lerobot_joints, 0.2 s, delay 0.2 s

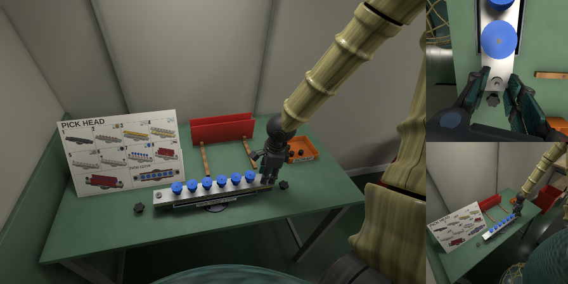R joints 148 31 -11 134 108 20 -20, 487 -396 949, 0 0 -100, 90 -43 0, 36. Torso joints 725. Base. Head -22 44. Camera 127 -31 1577, 67 -27 -70, -38 -93 0
{"j1.pos": 147.6, "j2.pos": 30.9, "j3.pos": -10.5, "j4.pos": 133.8, "j5.pos": 107.6, "j6.pos": 20.2, "j7.pos": -19.8, "grip.pos": 32, "t1.pos": 724.5, "forward.pos": 0.0, "left.pos": 0.0, "turn_left.pos": 0.0, "pan.pos": -22.0, "tilt.pos": 44.0}

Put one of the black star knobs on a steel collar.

{"j1.pos": 154.6, "j2.pos": 40.1, "j3.pos": -14.0, "j4.pos": 133.2, "j5.pos": 104.4, "j6.pos": 28.2, "j7.pos": -43.3, "grip.pos": 48, "t1.pos": 724.4, "forward.pos": 0.0, "left.pos": 0.0, "turn_left.pos": 0.0, "pan.pos": -22.0, "tilt.pos": 44.0}
